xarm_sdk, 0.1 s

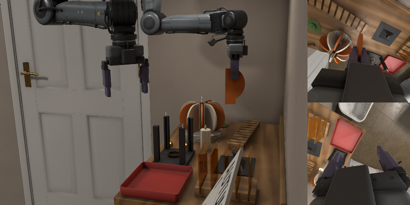R 160 -350 1120, 0 0 -100, -78 -62 0, 94. L 401 136 1086, 0 0 -100, 20 -98 0, 12. Base. Camera 542 -1247 1310, -31 92 -23, 95 31 -3
right.set_servo_cartesian([159.9, -350.4, 1119.6, 180.0, -0.1, -51.6])
right.set_gripper_position(850)
left.set_servo_cartesian([401.1, 136.4, 1086.4, 180.0, -0.2, 11.4])
left.set_gripper_position(105)
base.move(0.0, 0.0, 0.0)

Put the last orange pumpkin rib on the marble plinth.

right.set_servo_cartesian([160.1, -350.3, 1119.6, 180.0, -0.2, -51.6])
left.set_servo_cartesian([373.0, 156.8, 1086.9, 180.0, -0.2, 30.4])
left.set_gripper_position(0)
